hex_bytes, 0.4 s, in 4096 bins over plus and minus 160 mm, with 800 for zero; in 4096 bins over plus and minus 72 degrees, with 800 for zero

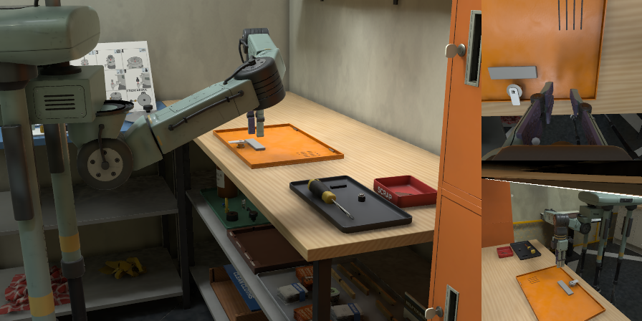R 40 394 1624, 1 100 1, 26 1 -96, 30. Base. Camera 482, -1 29 96, 100 2 0

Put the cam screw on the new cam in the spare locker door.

985D397F77F97FE83EC0F800800800
